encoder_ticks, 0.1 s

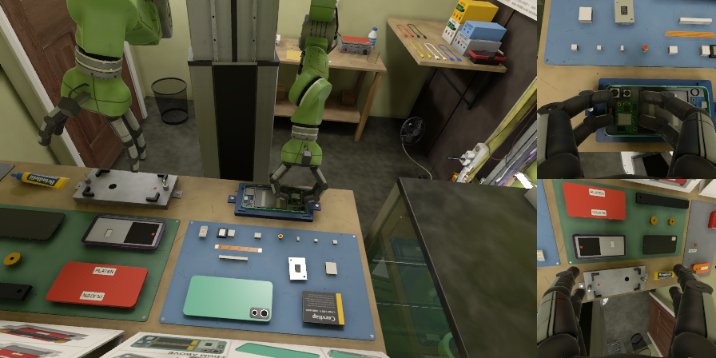R joints -1 -64 96 84 100 146 -146, 354 -276 202, 6 -33 -94, -19 -93 31, 126, tips 18 -74 147, 18 74 147, -18 74 147, -18 -74 147. L joints -17 -56 46 103 19 -75 117, 362 117 25, 47 -11 -88, -21 -98 1, 33, tips 18 25 131, 18 -25 131, -18 -25 131, -18 25 131. Torso joints 770. Base. Camera 797 -47 550, -69 15 -71, 14 99 7
2036,1325,3143,3000,3190,3711,386,126,18,-74,147,18,74,147,-18,74,147,-18,-74,147,1849,1409,2568,3221,2264,1193,3380,33,18,25,131,18,-25,131,-18,-25,131,-18,25,131,770,0,0,2048

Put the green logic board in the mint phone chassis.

2037,1325,3143,3000,3191,3711,386,126,18,-74,147,18,74,147,-18,74,147,-18,-74,147,1850,1401,2578,3233,2271,1178,3383,33,18,24,131,18,-24,131,-18,-28,131,-18,24,131,770,0,0,2048
